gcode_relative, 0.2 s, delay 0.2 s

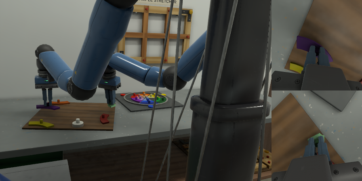R 513 119 64, 15 -15 -98, -70 -71 0, 10. L 553 403 63, 0 0 -100, 1 -100 0, 10. Base. Camera -544 402 409, 90 -35 -26, -35 -94 4

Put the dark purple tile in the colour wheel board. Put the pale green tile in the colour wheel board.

T1 G91 G1 X12.6 Y-29.1 Z0.3 A0.0 B-0.2 C4.9 S0.3
T2 G91 G1 X15.5 Y-26.8 Z0.1 A0.0 B0.0 C7.7 S0.3
